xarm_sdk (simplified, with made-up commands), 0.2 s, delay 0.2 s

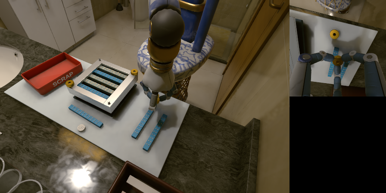R 435 240 59, 1 0 -100, 9 100 0, 22, tips 0 -19 132, 17 9 132, -16 8 133. Camera 722 414 481, -51 -39 -77, -65 76 4
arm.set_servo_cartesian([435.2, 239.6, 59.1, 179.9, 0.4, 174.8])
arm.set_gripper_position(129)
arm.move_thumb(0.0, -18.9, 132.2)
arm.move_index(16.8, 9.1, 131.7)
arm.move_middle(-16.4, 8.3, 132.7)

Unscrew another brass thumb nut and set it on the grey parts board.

arm.set_servo_cartesian([391.9, 274.9, 25.6, 180.0, 0.0, 133.3])
arm.set_gripper_position(39)
arm.move_thumb(0.0, -16.8, 131.4)
arm.move_index(12.7, 7.3, 129.8)
arm.move_middle(-11.3, 6.1, 129.9)
